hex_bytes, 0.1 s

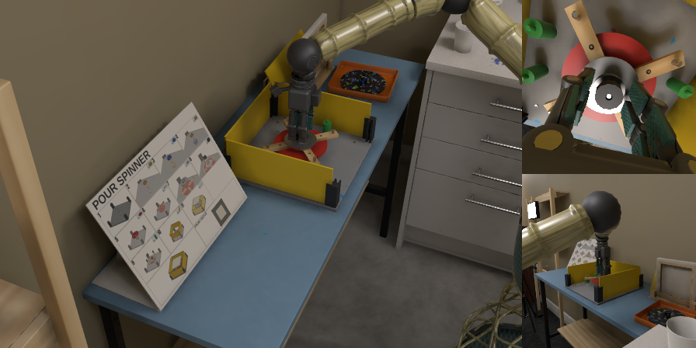R 101 1081 1479, 0 100 0, 33 0 94, 48. Base. Camera 1173, 0 64 77, 100 1 0

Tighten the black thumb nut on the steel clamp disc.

8027FA8018007F4588921800800800
